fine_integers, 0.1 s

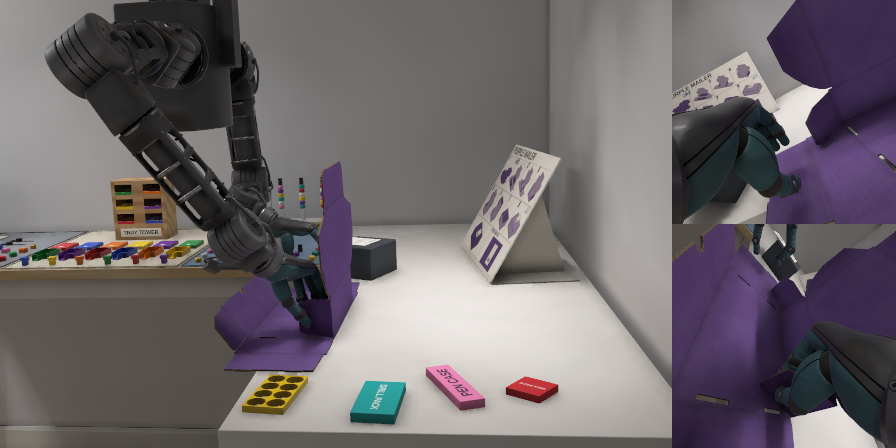R 327 -407 30, 33 4 -94, 36 92 17, 0, tips 12 34 122, 21 46 124, 4 46 123, -12 46 121. L 289 -96 50, 40 -14 -91, -92 -3 -40, 43, tips 15 -18 124, 21 -75 125, 4 -76 125, -13 -77 122. Base. Camera 566 -1689 422, -14 98 -17, 99 13 -5
32700,-40733,3040,5644,27540,1495,0,1151,3410,12220,2061,4603,12418,450,4599,12308,-1237,4560,12061,28893,-9631,5030,-20513,20406,-5782,4300,1487,-1776,12411,2083,-7550,12513,397,-7603,12479,-1256,-7658,12200,0,0,0

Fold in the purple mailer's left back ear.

32682,-40727,2046,5656,27620,1498,0,1858,6208,11040,1782,2774,11429,496,3925,11938,-1154,4225,11896,33066,-11236,4967,-21220,20964,-5778,4304,1498,-1769,12413,2079,-7546,12515,396,-7612,12521,-1253,-7670,12201,-10,-3,1
